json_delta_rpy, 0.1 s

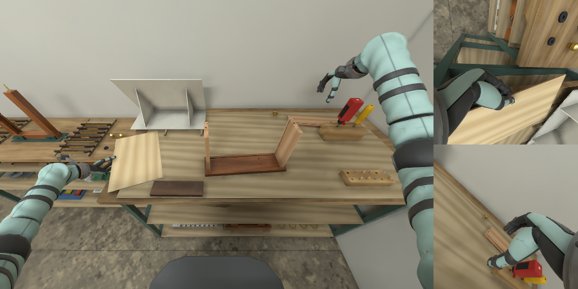R 656 -415 295, 2 2 -100, 100 -6 2, 62, tips 12 2 105, 18 77 105, 4 77 105. L 563 489 15, 84 -54 -1, 1 0 100, 0, tips 13 -35 104, 18 -44 105, 2 -44 105. Base. Head 0 42. Camera 117 1 582, 69 0 -72, 0 -100 0

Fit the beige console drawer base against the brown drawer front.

{"right": {"position": {"x": 0.2, "y": 0.3, "z": 0.0}}, "left": {"position": {"x": 0.3, "y": 0.2, "z": -0.4}, "thumb": {"thumb_x": 0.1, "thumb_y": -1.4, "thumb_z": -1.5}, "index": {"index_x": -0.1, "index_y": 0.6, "index_z": -1.0}}}
